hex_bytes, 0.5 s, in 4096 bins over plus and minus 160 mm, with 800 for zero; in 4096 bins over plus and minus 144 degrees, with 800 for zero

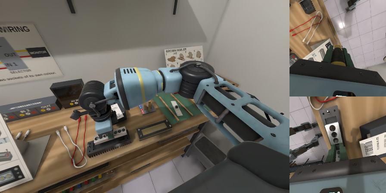R -149 387 222, 0 100 -1, -35 1 94, 13. L -381 212 18, 0 100 1, -24 1 -97, 29. Base. Head -21 39. Camera 472, 0 63 77, 100 0 0

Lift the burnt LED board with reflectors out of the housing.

3C18E47CA7FE802808FFF800800800800800800FFF800800800800800
